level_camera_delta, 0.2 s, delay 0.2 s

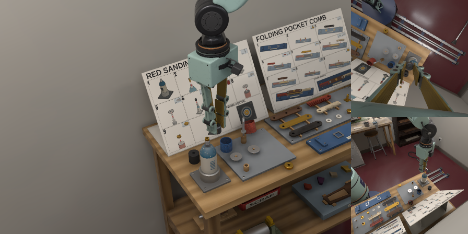R 43 782 1047, -1 100 0, -69 0 -72, 27. Camera 994, -6 58 81, 100 10 0

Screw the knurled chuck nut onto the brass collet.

R471502497501448500491
